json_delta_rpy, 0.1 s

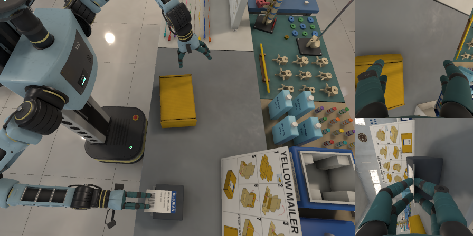R 396 -459 80, 97 1 -24, -24 0 -97, 0, tips 19 -7 130, 19 6 131, -19 6 131, -19 -7 131. L 552 133 179, 31 5 -95, 94 13 31, 112, tips 19 66 131, 19 -66 131, -19 -66 131, -19 66 131. Base. Camera 514 -439 825, -3 39 -92, 100 6 -1

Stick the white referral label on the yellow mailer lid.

{"right": {"position": {"x": 3.5, "y": -0.3, "z": 10.3}, "rotation": {"roll": -0.3, "pitch": 1.3, "yaw": -0.1}}}
